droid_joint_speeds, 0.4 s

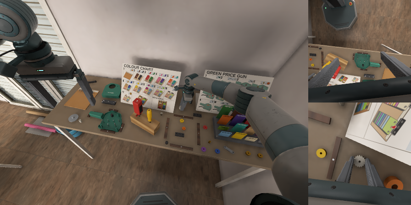R joints 66 26 -89 55 -99 67 -55, 728 -250 18, 1 7 -100, 99 -11 0, 34. L joints 104 56 -84 129 107 -98 75, 449 267 426, 0 0 -100, 0 100 0, 128. Torso joints 907. Base. Camera 135 -4 769, 65 -4 -76, -6 -100 0

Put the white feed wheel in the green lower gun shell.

[0.02, 0.02, 0.00, 0.04, 0.00, 0.02, 0.02, 0.81, 0.00, 0.00, 0.00, 0.00, 0.00, 0.00, 0.00, 0.00, 0.000, 0.000, 0.000, 0.000]
